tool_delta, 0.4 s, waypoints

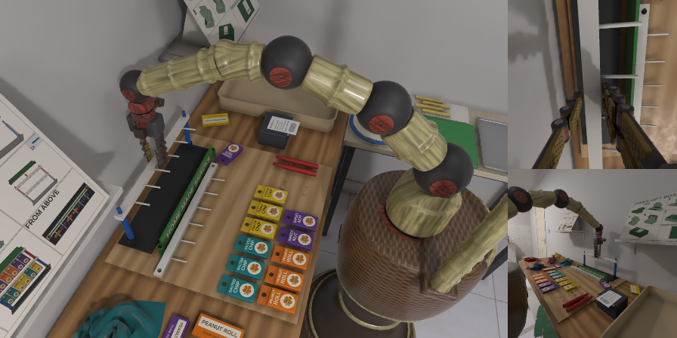R -291 870 784, 0 100 0, 95 0 -30, 31. Base. Camera 1832, 2 76 65, 100 -2 0

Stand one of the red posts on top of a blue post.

R500503478500500501500
